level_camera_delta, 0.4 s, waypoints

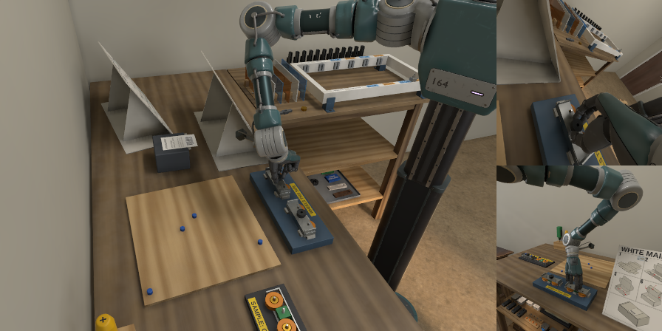R 121 693 864, 1 100 1, 52 -1 85, 18, tips 14 32 124, 24 65 125, 6 64 125, -10 40 62, -21 40 56. Base. Camera 754, 3 60 80, 100 -4 0

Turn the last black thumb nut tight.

R500501502500600500486t504517495i498493498m500493497r500500496l500501497 B500500500
